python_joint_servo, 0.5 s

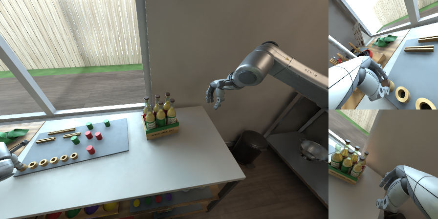R joints 60 66 -37 110 -114 82 -139, 605 -218 1132, 0 0 -100, 98 18 0, 35, tips 14 25 134, 26 76 136, 7 77 135, -11 44 71. L joints -1 88 -41 95 32 -53 112, 435 758 849, 1 3 -100, -32 -95 -3, 19, tips 16 -33 134, 26 -68 136, 7 -67 135, -11 -43 66. Torso joints 779. Base. Camera 140 3 1487, 76 1 -65, 1 -100 0
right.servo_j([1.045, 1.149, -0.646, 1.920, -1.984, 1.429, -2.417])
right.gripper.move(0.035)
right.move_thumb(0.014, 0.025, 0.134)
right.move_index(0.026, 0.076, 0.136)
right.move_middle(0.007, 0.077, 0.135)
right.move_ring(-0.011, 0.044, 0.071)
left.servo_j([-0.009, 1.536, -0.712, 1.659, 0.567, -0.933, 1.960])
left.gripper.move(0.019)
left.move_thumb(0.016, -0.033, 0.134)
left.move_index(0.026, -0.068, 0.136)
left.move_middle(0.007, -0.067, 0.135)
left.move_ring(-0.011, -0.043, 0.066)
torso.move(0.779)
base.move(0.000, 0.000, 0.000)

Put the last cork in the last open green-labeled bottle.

right.servo_j([1.045, 1.148, -0.646, 1.919, -1.985, 1.429, -2.418])
left.servo_j([-0.043, 1.681, -0.657, 1.873, 0.571, -0.919, 1.931])
left.gripper.move(0.004)
left.move_thumb(0.018, -0.058, 0.125)
left.move_index(0.024, -0.053, 0.131)
left.move_middle(0.006, -0.056, 0.130)
left.move_ring(-0.011, -0.045, 0.061)
